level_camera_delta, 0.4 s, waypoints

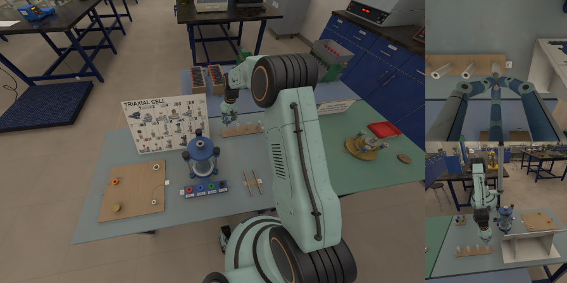R 86 610 569, 0 100 0, -93 0 36, 7, tips 0 -11 146, 10 6 147, -10 6 146. Base. Camera 718, 0 82 57, 100 0 0

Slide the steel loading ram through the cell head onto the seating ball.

R485369474500500500493t500510495i487492492m513493492 B500500500
